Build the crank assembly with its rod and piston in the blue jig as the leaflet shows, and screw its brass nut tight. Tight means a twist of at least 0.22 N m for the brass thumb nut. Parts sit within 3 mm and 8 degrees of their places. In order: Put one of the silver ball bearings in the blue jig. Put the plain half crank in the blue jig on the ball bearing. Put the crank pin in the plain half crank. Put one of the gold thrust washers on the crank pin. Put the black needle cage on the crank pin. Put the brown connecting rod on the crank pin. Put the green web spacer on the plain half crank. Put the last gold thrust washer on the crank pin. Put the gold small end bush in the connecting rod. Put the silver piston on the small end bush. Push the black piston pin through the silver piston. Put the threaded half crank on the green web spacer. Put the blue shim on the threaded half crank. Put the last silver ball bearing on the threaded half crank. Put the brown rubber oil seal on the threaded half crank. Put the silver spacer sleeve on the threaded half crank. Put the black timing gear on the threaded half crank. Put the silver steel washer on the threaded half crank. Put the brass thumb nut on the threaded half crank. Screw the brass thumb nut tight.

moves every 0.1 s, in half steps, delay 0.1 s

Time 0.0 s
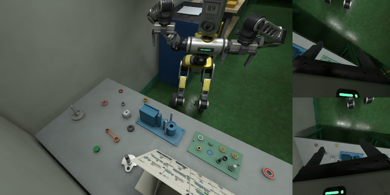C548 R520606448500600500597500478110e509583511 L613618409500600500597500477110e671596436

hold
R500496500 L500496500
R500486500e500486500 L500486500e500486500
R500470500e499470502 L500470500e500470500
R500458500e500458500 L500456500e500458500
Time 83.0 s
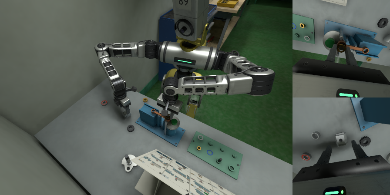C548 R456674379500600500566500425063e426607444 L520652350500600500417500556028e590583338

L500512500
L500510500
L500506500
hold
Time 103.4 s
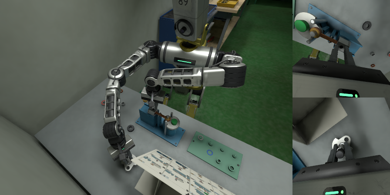C548 R469675303521594473420500439020e454614389 L501650362499600501406498533019e571581345

R522388515500520500500 L564494461
R523388516500522500500 L582496450500496500527
R526390515500524500500 L590498443
R525390517498524499500 L591502442500496500500
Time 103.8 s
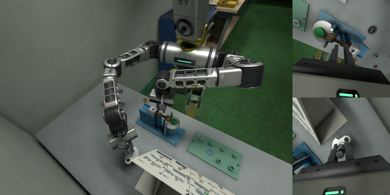C548 R474653305516594471413500451020e451601393 L514648355499600501405498531020e584579341

R527392518498524499500 L591506442498496499500
R529408521500528500500 L590512443499496497500
R533438523500532500500 L584520447
R536468525500534500500 L579534451501498498500
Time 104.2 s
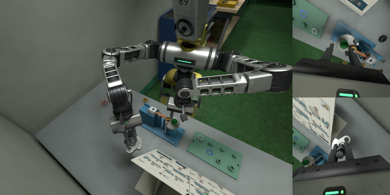C548 R479632309510594468405500469020e452589395 L533649342499600501404499529046e605581338

R537488528500536500500 L572546454498496499500e564522500
R539496529500538500500e507472508 L571556456498496499500
R539500529501538498500e511472504 L571560456
R540500527501538498500 L572564454500498500500
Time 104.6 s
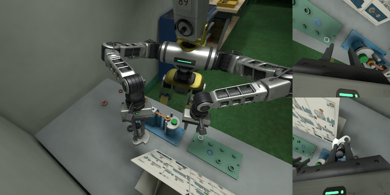C548 R487628315501594466400499495020e453583397 L549658332499600500404499526046e619586337

R541502528500538500500 L572564454498496499500
R540500530500538500500 L572562454498496499500
R539500532500538500500 L571560456
R540500530500538500500 L559550462500498500500
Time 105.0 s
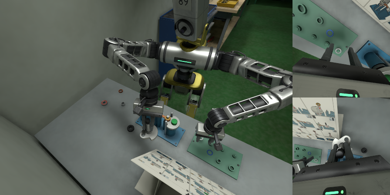C548 R496630321492594467403500523020e457578397 L565672322500600500403500524046e631594338

R540500530500538500500 L542536475
R538500531500538500500 L522520485498498499500
R538502531500538500500 L510508494
R540502530500538500500
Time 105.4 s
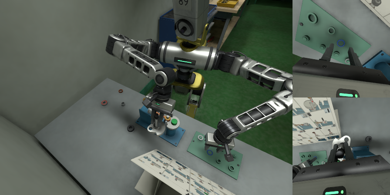C548 R504631327483594471413500549020e463574395 L574680315500600500403500523046e637599340

R542500531500538500500
R541500533500538500500
R539500532498538499500
R540500530500538500500
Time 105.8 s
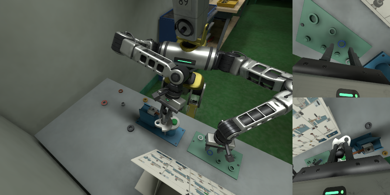C548 R513632334475594477430500572020e471571392 L574681315500600500403500523046e637599340

R542500531500538500500
R542502531500538500500
R541502533500538500500e543488493
R539500532501538498500e542488494
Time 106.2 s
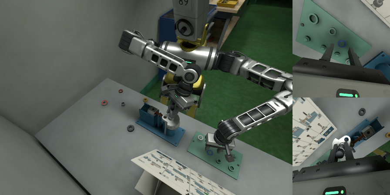C548 R521633340469594484453500588020e480569389 L574680315500600500403500523046e637599340

R540500530498536499500
R533500526500530500500
R524498518500522500500
R513496510500512500500
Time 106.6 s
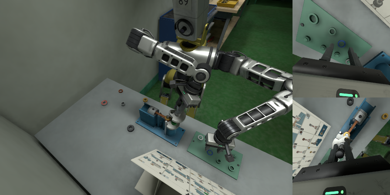C548 R529634347467594493478500597020e488567388 L574680315500600500403500523046e637599340

hold
hold
hold
R502496501
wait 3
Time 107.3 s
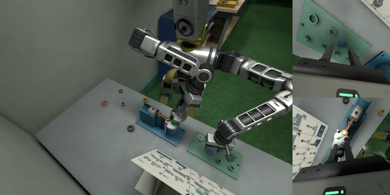C548 R531634348466594494483500599020e490567388 L574680315500600500403500523046e637599340

R486498497500504500500 L497508501
R473502494500508500500 L497518501
R466508492499508502500 L497530501
R470514492499506502500 L498536499e488508493
